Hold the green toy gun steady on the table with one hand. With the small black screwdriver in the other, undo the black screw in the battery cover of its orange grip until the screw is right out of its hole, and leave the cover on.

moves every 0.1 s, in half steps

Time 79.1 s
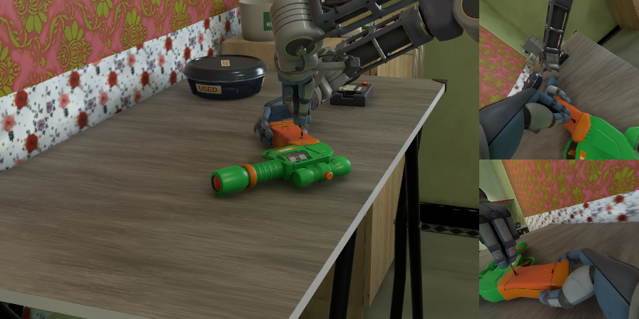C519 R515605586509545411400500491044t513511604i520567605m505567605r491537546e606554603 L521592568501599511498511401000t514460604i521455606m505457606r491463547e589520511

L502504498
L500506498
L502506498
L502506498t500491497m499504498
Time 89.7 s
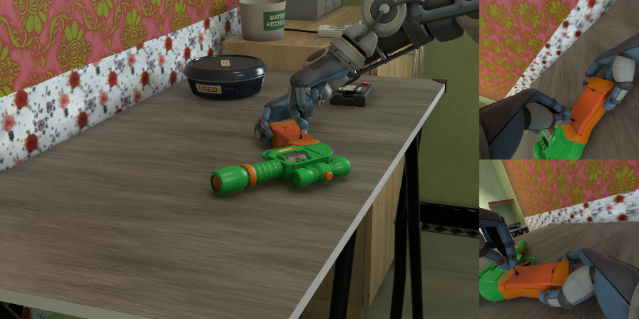C519 R515605586509545411400500491044t513511604i520568605m505568605r491537546e606555602 L523593570489599495598512517000t513460604i520457605m505459605r491463547e633536560

hold
hold
L506530494
L504516494
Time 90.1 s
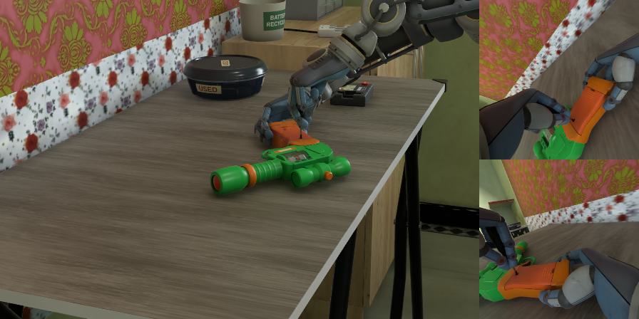C519 R515605586509545411400500491044t513511604i520567605m505568605r491537546e606555602 L523593570489599495598511517000t513460604i520457605m505458605r491463547e633536560

L500506494
R502496500 L500498496
L502492498
L502490498500502500500
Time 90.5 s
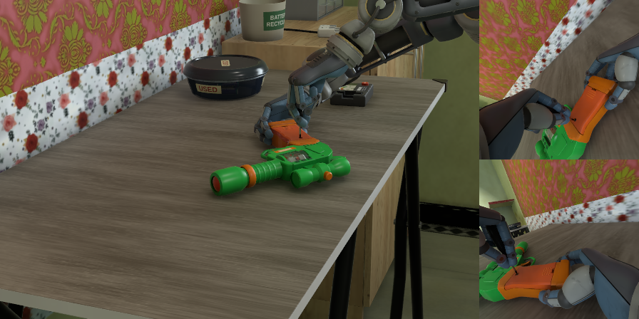C519 R515605586509545411400500490044t513511604i520567605m505567605r491537546e606554602 L523592569491599494598510518000t513459604i521456606m505458605r491463547e632536559

L502488498502520500500t500491497i498506498m500503498
L502492498502544498500
L502496494500554500500
L502500494500558500500m500504498
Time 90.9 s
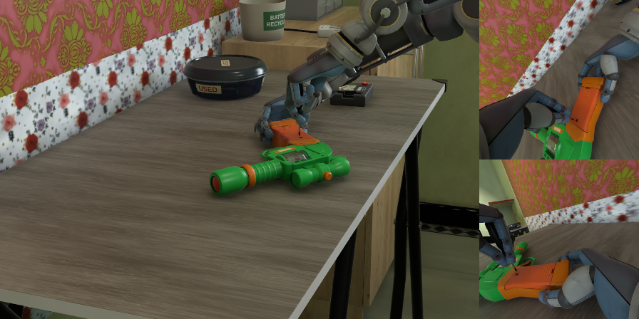C519 R515604586509545411400500491044t513511604i520567605m505567605r491537546e606554602 L522591569490600497599509491000t513459604i521455606m505457605r491463547e629521552

L502500496500558500500
L500496496500558500500t500491497m500505498e426428389
L502496498500558500500t500489496i497508497e428452395
L502498498500558500500t501488496i497509497m500506497
